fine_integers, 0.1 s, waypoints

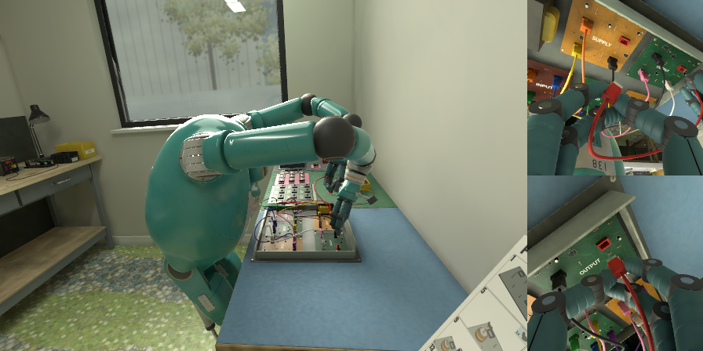R 408 -118 78, -36 -22 -91, -42 -83 37, 0, tips 0 -7 143, 12 15 147, -12 -3 141. L 406 44 151, -34 -25 -91, 42 -90 10, 0, tips 0 7 143, 12 -15 148, -12 3 142. Base. Camera 305 -937 501, -13 95 -28, 99 11 -8
40755,-11838,7829,27039,-7036,-4214,0,0,-670,14298,1152,1525,14705,-1152,-343,14141,40643,4446,15104,28383,5928,-5779,0,0,682,14342,1151,-1489,14797,-1151,328,14163,0,0,0

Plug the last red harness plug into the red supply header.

40755,-11838,7229,27045,-7023,-4216,0,0,1939,12576,1151,-1401,13227,-1151,-1622,13324,40666,4247,14304,28402,5452,-5841,0,0,-2030,12530,1151,1607,13235,-1151,1625,13349,-21,15,0
